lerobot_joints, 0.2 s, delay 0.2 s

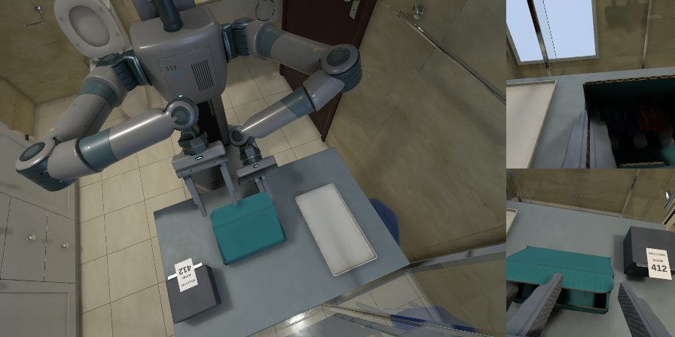R joints 102 24 -81 114 -115 97 86, 657 -52 183, 64 0 -77, 0 -100 0, 75. L joints 106 24 -118 124 -154 86 119, 702 92 83, 91 3 -41, 5 -100 4, 1. Torso joints 573. Base. Camera 903 -7 797, -46 12 -88, 35 93 -6
{"right_j1.pos": 102.4, "right_j2.pos": 24.1, "right_j3.pos": -81.4, "right_j4.pos": 113.8, "right_j5.pos": -114.6, "right_j6.pos": 96.9, "right_j7.pos": 86.3, "right_grip.pos": 59, "left_j1.pos": 106.2, "left_j2.pos": 24.4, "left_j3.pos": -117.8, "left_j4.pos": 124.0, "left_j5.pos": -154.1, "left_j6.pos": 86.4, "left_j7.pos": 119.0, "left_grip.pos": 1, "t1.pos": 572.7, "forward.pos": 0.0, "left.pos": 0.0, "turn_left.pos": 0.0}

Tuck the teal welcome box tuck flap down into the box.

{"right_j1.pos": 99.0, "right_j2.pos": 24.4, "right_j3.pos": -84.5, "right_j4.pos": 120.8, "right_j5.pos": -121.5, "right_j6.pos": 97.8, "right_j7.pos": 92.6, "right_grip.pos": 59, "left_j1.pos": 106.1, "left_j2.pos": 24.4, "left_j3.pos": -117.7, "left_j4.pos": 124.2, "left_j5.pos": -154.4, "left_j6.pos": 86.4, "left_j7.pos": 119.1, "left_grip.pos": 0, "t1.pos": 572.7, "forward.pos": 0.0, "left.pos": 0.1, "turn_left.pos": 0.0}
